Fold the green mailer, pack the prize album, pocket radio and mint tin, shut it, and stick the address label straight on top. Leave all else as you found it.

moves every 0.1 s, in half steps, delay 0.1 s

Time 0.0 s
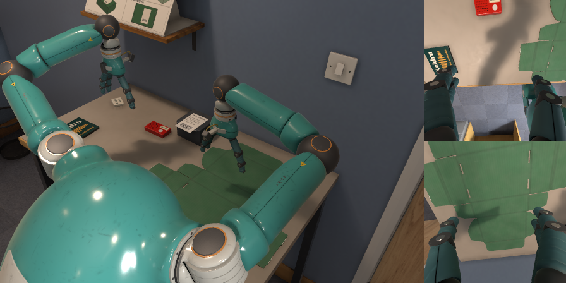C537 R510675460500600500427500568126t500425646i512574647m488574647e560626405 L424654512500600500573500431126t500575645i512426647m488426647e360621483

hold
R500492500e500508504 L500494500
R500476500e497516506 L500478498e501498506
R500460500502500498500e493512509 L500460498502500498500e503494512
R500450500e488498505 L500450500e505482512
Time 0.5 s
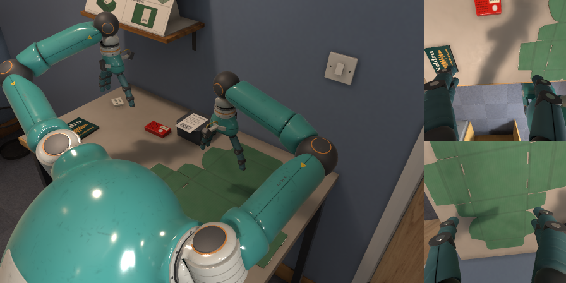C537 R510671460500600500427500568126t500425646i512574647m488574647e560628405 L424650512500600500573500431126t500575645i512426647m488426647e361621483

R500452498e486490503 L500452500e507470509
R500460500e486490499 L502460500e504462504
R500480500498500502500e488500499 L502478502498500502500e500468502
R500500500e492516501 L502498502e502488504
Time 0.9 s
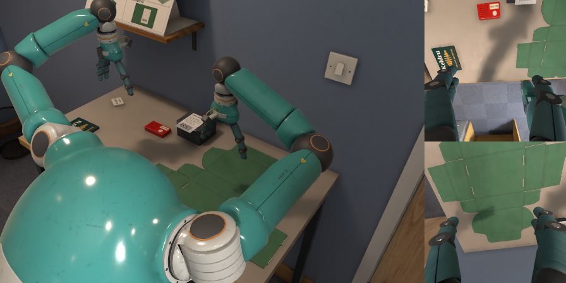C537 R510661460501600501427500568126t500425646i512574647m488574647e557626406 L424640512500600501573500432126t500575645i512426647m488426647e361615485

Re496518502 L502506502498500500500e502504504
hold
hold
hold
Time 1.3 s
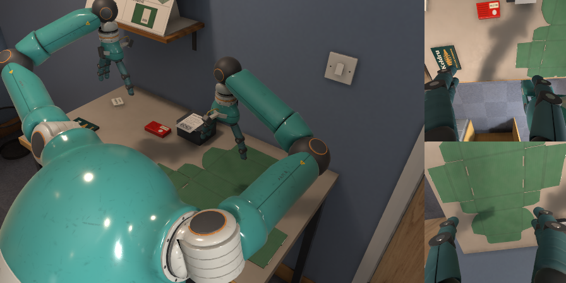C537 R510662460500600500427500568126t500425646i512574647m488574647e556629406 L424641513500600500573500432126t500575645i512426647m488426647e362614486

B498500501
B488501506
B472502514
B458503521
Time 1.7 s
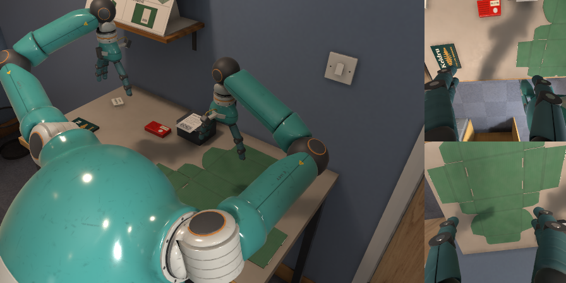C537 R508662459499600499426500567126t500425646i512574647m488574647e554629406 L421641511499600499574500433126t500575645i512426647m488426647e360614484

B451503525
B452503525
B460502520
B475501512
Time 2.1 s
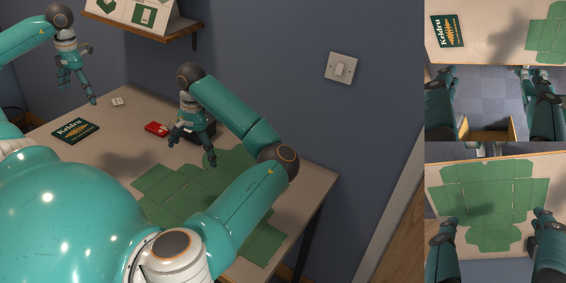C537 R485661448500600500421500562126t500425646i512574647m488574647e538628400 L395641494500600500578500438126t500575645i512426647m488426647e338614464

hold
hold
R507504507
hold
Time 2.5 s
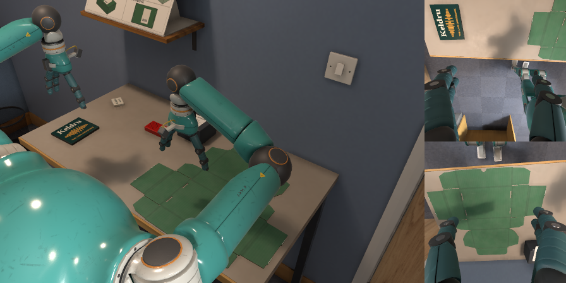C537 R482662446500600500421500561126t500425646i512574647m488574647e533628397 L392641491500600500579500439126t500575645i512426647m488426647e332614457

hold
hold
hold
hold
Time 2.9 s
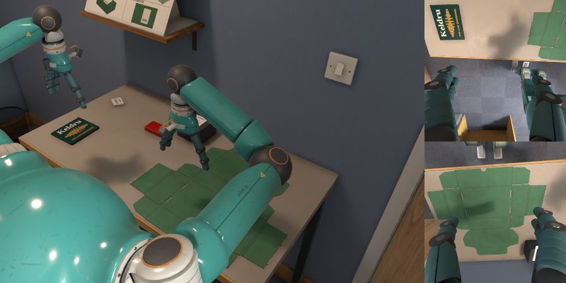C537 R482662446500600500421500561126t500425646i512574647m488574647e533628397 L392641490500600500579500439126t500575645i512426647m488426647e332614458

hold
hold
hold
hold
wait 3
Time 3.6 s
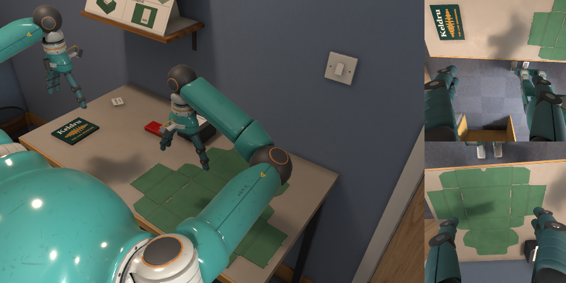C537 R482662446500600500421500561126t500425646i512574647m488574647e533628397 L392641490500600500579500439126t500575645i512426647m488426647e332614458

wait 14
L500502500
L500504502500498498500
L502506504
L503510506498496496500
L503514508495496494500e498516504
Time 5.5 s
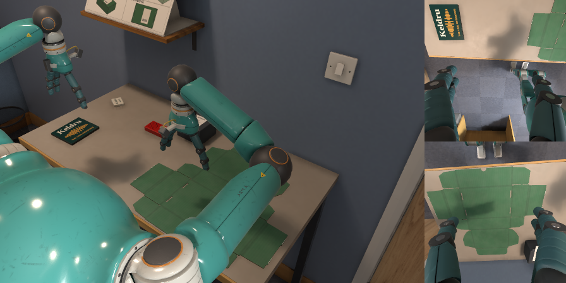C537 R482662446500600500421500561126t500425646i512574647m488574647e533628397 L392642491501600500580499440126t500575645i512426647m488426647e332614458

L505516508495494492500e499522506
L507518509497494492500e501518506
L509522511495494492500e501518506
L513526513493492491500e503520508
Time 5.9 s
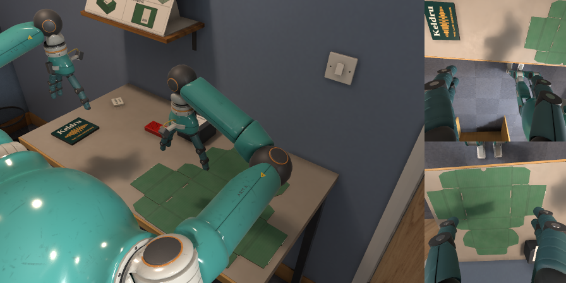C537 R482662446500600500421500561126t500425646i512574647m488574647e533628397 L393645493506600497582494443126t500575645i512426647m488426647e332618458

L517530512493492491500e503528510
L523532512493494491500e507530513
L528532513493494489500e510530515
L533536513491494489500e512534517
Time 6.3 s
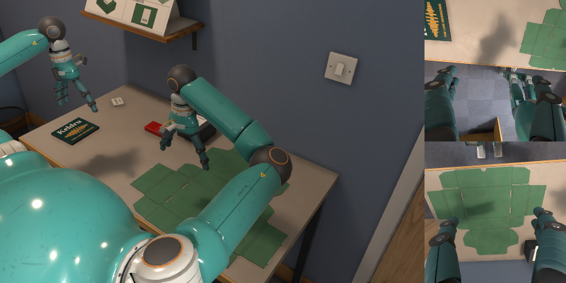C537 R482662446500600500421500561126t500425646i512574647m488574647e533629397 L397651495513599492584485448126t500575645i512426647m488426647e333623461

L539536510491494489500e516530518
Re498504502 L545542509491496489500e520534520
L553538509491496489500e524532522
L559536504491498491500e533530527
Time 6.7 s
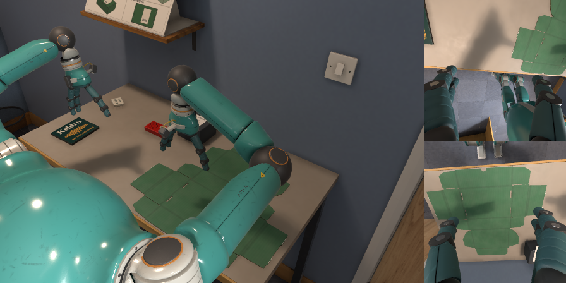C537 R482662446500600500421500561126t500425646i512574647m488574647e533629397 L405659497521597486585475453126t500575645i512426647m488426647e336630465

L564538501491500491500e535530527
L570534499491502491500e541522528
L576534496491502493500e543518528
L578530492493502495500e549512529
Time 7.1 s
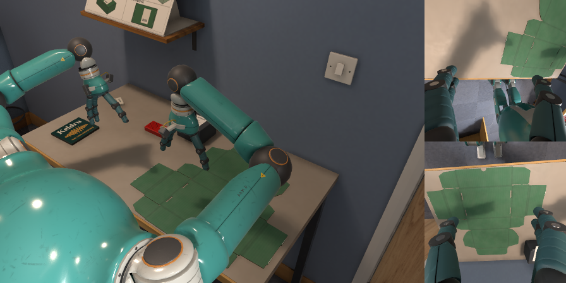C537 R482662446500600500421500561126t500425646i512574647m488574647e533629397 L419667498527594479583466455126t500575645i512426647m488426647e344636471

L579530488494504499500e553508529
L579522488496504498500e557500528
L579520484498506500500e557496526
L576520480500506500500e559492524
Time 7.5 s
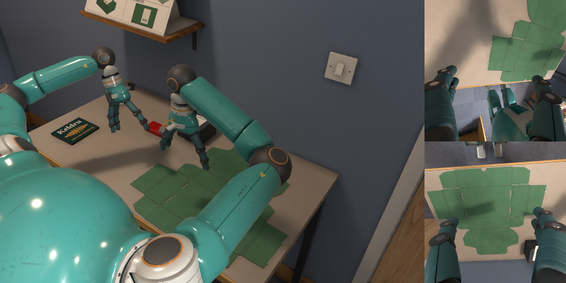C537 R482661446500600500421500561126t500425646i512574647m488574647e533628397 L436673496528592474581462455126t500575645i512426647m488426647e355637477

L574514480502506502500e556484520
L568512481502506504500e556478518
L564512481504506504500e556476516
L558508482507506505500e554472513
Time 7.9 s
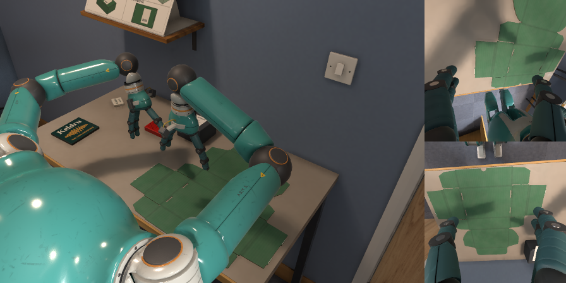C537 R482662446500600500421500561126t500425646i512574647m488574647e533629397 L452677492525593473580464451126t500575645i512426647m488426647e368634482

L553504484509506505500e549468509
L547502487509504505500e549468507
L541502490509504505500e543466504
L535502492511504507500e542466502
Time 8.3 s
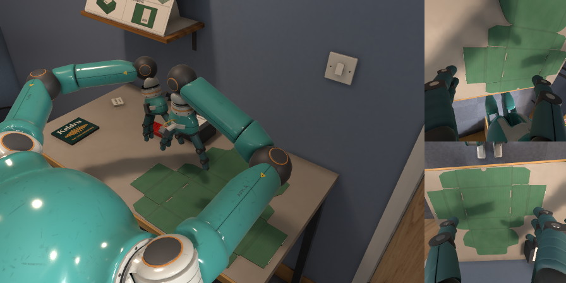C537 R482662446500600500421500561126t500425646i512574647m488574647e533629397 L463678489520595477579470446126t500575645i512426647m488426647e380628484

L530500495511502507500e538468500
L526500497511502505500e534468498
L520498500510502503500e526470497
L516496502510500503500e520470496
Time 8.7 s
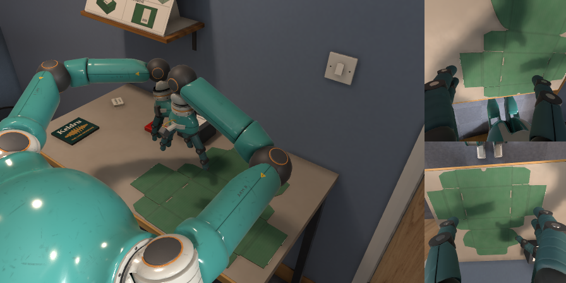C537 R482662446500600500421500561126t500425646i512574647m488574647e533629397 L470679488515598483579478442126t500575645i512426647m488426647e388621485

L514496503508500503500e520474496
L512496503506500503500e518480496
L508498501506500503500e514484497
L504498502
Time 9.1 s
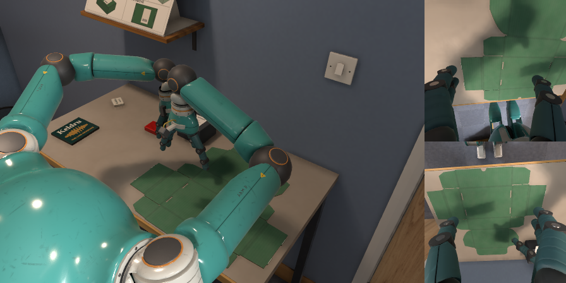C537 R482662446500600500421500561126t500425646i512574647m488574647e533629397 L473678488512599489579484441126t500575645i512426647m488426647e393616484

hold
hold
R522512500t500503500i500497500m500497500e522488482 L502508504t500497500i500504500m500504500
R544524497502500502500t500512500i500489500m500489500e541478466 L507518505t500488500i500512500m500512500
